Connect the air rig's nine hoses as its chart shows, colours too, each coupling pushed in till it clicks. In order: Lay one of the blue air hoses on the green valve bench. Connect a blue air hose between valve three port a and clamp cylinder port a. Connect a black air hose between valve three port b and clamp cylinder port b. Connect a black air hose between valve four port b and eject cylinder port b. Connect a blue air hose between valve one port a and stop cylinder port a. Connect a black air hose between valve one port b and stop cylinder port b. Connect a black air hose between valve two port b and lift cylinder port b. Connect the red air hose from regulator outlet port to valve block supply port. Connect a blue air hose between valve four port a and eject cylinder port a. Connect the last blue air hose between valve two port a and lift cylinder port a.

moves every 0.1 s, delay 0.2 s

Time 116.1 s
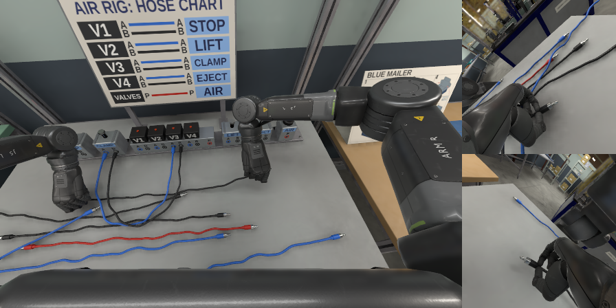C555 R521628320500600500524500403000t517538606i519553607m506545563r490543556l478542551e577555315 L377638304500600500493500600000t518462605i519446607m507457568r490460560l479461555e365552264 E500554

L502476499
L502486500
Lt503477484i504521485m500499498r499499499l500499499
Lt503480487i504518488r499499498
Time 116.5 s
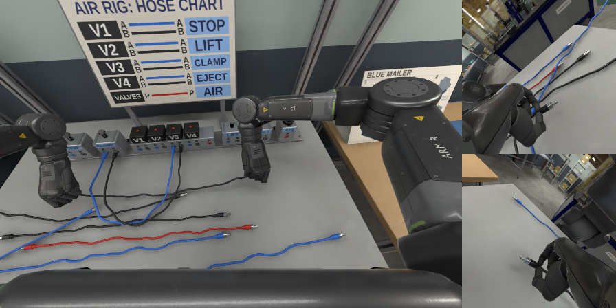C555 R521627320500600500524500403000t517538606i519553607m506545563r490543556l478542551e577555315 L377628304500600500493500600000t518462606i519446607m507457564r490459558l479460553e364550262 E500554

Lt502484491i503515491m500499498l500499498
Lt501489494i502511494m500499498r500499498
R501498497 L501497497m500499499l500499499
R504491486502501499500 L503491486502501501500r500498499
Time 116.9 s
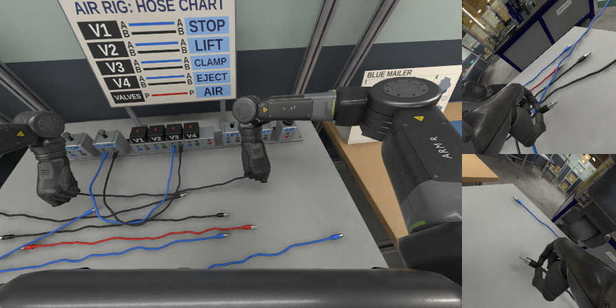C555 R521628320500600500524500403000t517538606i519553607m506545563r490543556l478542551e577555315 L377628304500600500493500600000t518462606i519446607m507455562r490458556l478459551e364550262 E500554

R507483473504502499500 L506483473504503503500
R512478458506501498500 L512478459505505504500
R515479449506498498500e523481492 L518478451505507504500
R519483447505495498500e520484492 L526483450504510503500t502486492i503512492m500500501r500500501
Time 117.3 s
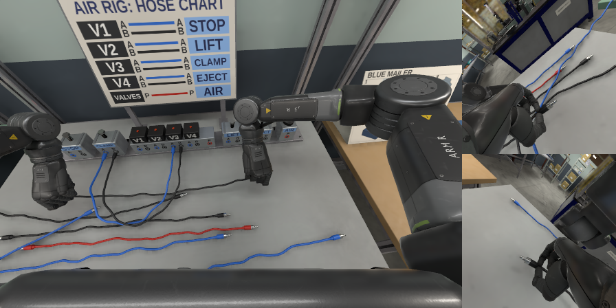C555 R522624313501600503523503403000t517538606i519553607m506545563r490543556l478542551e583551312 L379624298498600503496497600000t518463607i519446608m507455562r490457555l478458550e362550250 E500554

R521488453504491499500e516486493 L532487456503512502500t502484491i503514491
R520492471503487499500 L539492475503516502500t503482489i504516489
R517494492503483499500 L544494496503518501500t503480487i504518487
R513496514502482499500 L547496519503520501500t503478485i504520485
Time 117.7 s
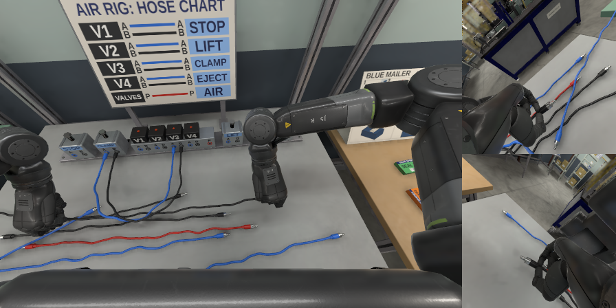C555 R529618296502599511531510406000t517538606i519553607m506545563r490543556l478542551e589546311 L388618281495599510510491599000t518463607i519446608m507455562r490457556l478458550e361552238 E500554

R510498528502481500500 L545497533502520500500t504476483i505521483e507489567
R508499537502481500500 L544499541502520500500e514486574
R506499540503481500500 L541499544502519500500t503479485i504520485
R505500540502482500500 L541499544502518499500t503479486i504519486
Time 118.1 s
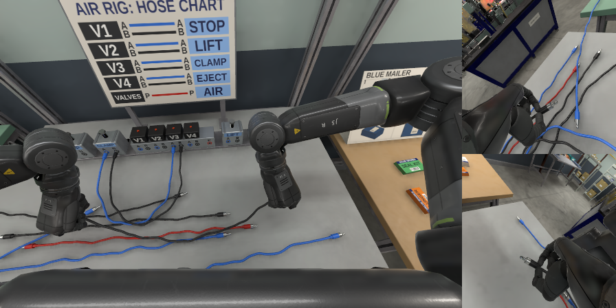C555 R533617301500599515553513416000t517538606i519553607m506545563r490543556l478542551e589544311 L405617288496599515536487593000t518462606i519446608m507455563r490457556l478458550e364548260 E500554

R505500539502482501500 L541499543502518499500t503481488i504517488
R505500538502481501500 L542500542502519499500t502483490i503516490r500500499
R505501536502480501500 L543501540501521499500t501487493i502512493m500500499
R504502532501479501500 L543501537501521498500t501488493i502511493
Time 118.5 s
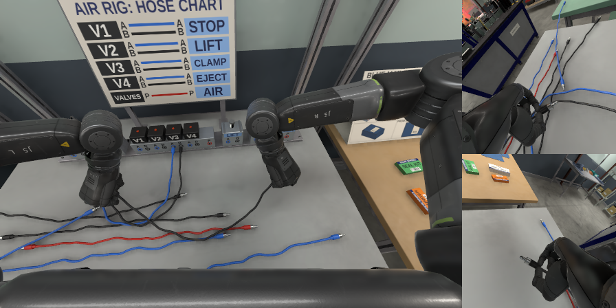C555 R535617318494598517574515434000t517538606i519553607m506545563r490543556l478542551e588543311 L423617306501598518559485579000t518462606i519446608m507455563r490457556l478458550e375545284 E500554

R504502528500479501500 L543502532501521498500e539497540
R504502524500479502500 L543503527500521498500t502485491i502514491m500500501e538498535
R504503520500479502500 L542503524500521498500t503483489i502516489e538498531
R504505516499479501500 L541504521499521498500t503484490i502515490
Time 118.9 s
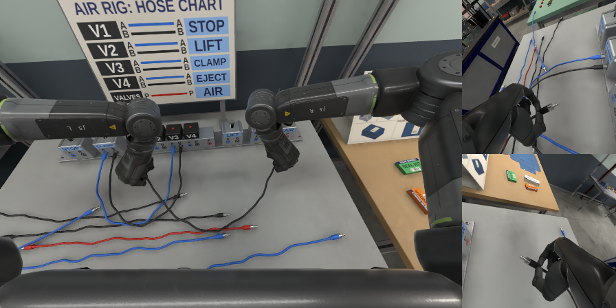C555 R536618328489598515587516454000t517538606i519553607m506545563r490543556l478542551e587542311 L438618318508598517577483562000t517462607i520446608m507455562r490457555l478458550e390544300 E500554

R503506514498479500500 L541505519499521499500t502488493i502511493
R501509515497479500500 L541509519498521499500
R500513517497480501500 L539513521497520498500
R498518519496483501500 L534518523496517498500
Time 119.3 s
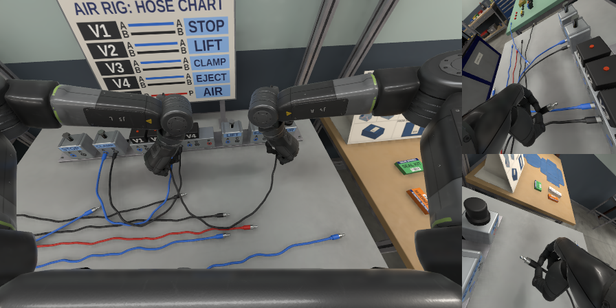C555 R537620335484598509597517480000t517538606i519553607m506545563r490543556l478542551e587543311 L454620326513598512591483538000t517462606i519446608m507455563r490457555l478458550e404545310 E500554

R496521519495486500500 L528522524495514498500t503486491i503514491
R494522517495491500500 L519524520495510499500t503483490i503516490
R494520514496495500500 L511521516496506499500t504481488i504518488
R496512508497498500500 L504513509498502499500t504479486i504519486
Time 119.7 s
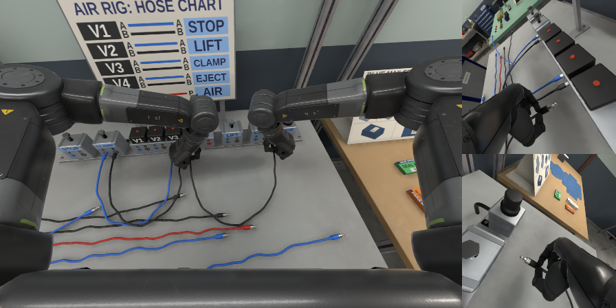C555 R536628342483598498599517500000t518538606i519553607m506545563r490543556l478542551e583547312 L466628335517599502597483519000t517462606i519446608m507455563r490457555l478458550e416551315 E500554

R498505503 Lt503483489i503516489m500500499
L500499499t502487492i502512492
Lt502488493i502511493
R500499498501500500500
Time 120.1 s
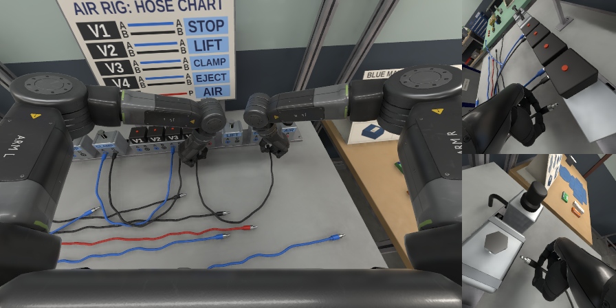C555 R535632345483598494598517503000t518538606i519553607m506545563r490543556l478542551e581550313 L469633338518598498597483516000t517462607i519446608m507455562r490457555l478458550e419553315 E500554

hold
hold
hold
R500498499
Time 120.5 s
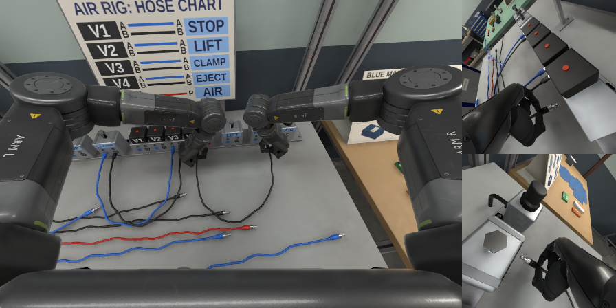C555 R535633345483598495598517503000t518538606i519553607m506545563r490543556l478542551e581550313 L469633338518598499597483516000t517462607i519446608m507455562r490457555l478458550e419553316 E500554

hold
R500498499
R499498499 L499499499
hold
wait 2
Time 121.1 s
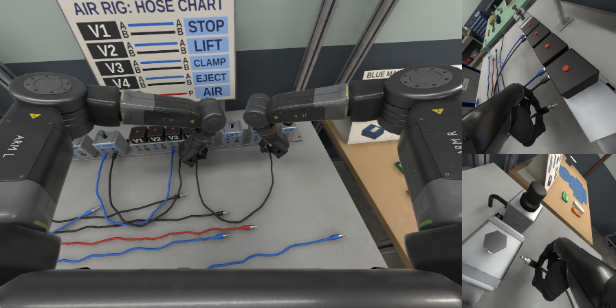C555 R534632345483598495598517503000t518538606i519553607m506545563r490543556l478542551e580549313 L468633338518598499597483517000t517462607i519446608m507455562r490457555l478458550e419553316 E500554

R499501503500501500500 L500500503502497500500
R498503507 L500501507503494501500
R498503508 L500501509502494501500
R499501508 L500500509501497500500
R500499508 L499499508
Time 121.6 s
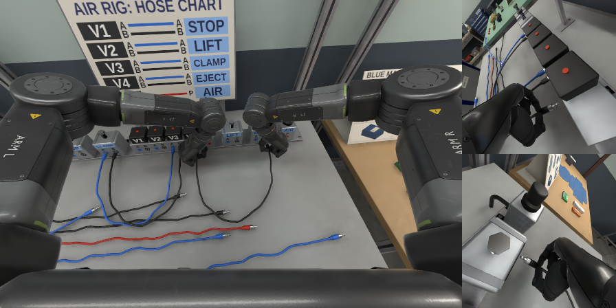C555 R534633347483598495598517502000t518538606i519553607m506545563r490543556l478542551e579550314 L468633340517598502596483521000t517462607i519446608m507455562r490457555l478458550e420554316 E500554

R499499508500500500500 L499499507
R499499507 L499499507
R499499506 L498498508t503486491i502514490m500500501
R499498506 L498498508t504483490i503516489r500500501
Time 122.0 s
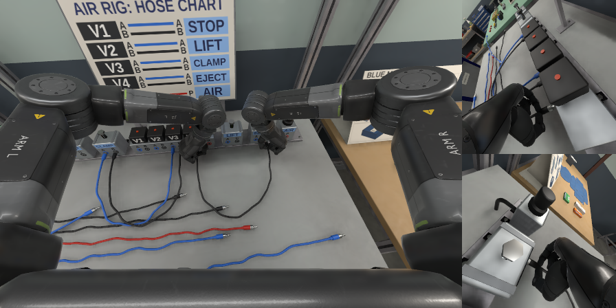C555 R534633350483598494598517502000t517538606i519553607m506545563r490543556l478542551e577551315 L468633343518598502596482522000t516462607i519446609m507455562r490457555l478458550e420554316 E500554

Lt505481488i504518487
R500499504 Lt505479486i504520485
Lt506478484i505522483
Lt507477483i506523482
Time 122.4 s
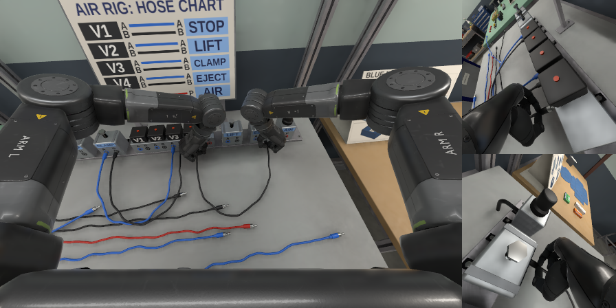C555 R533633352483598494598517502000t517538606i519553607m506545563r490543556l478542551e577551316 L468633345517598502596482522000t515461606i519446608m507455563r490457556l478458550e421554317 E500554

hold
hold
R500499505
R500499506
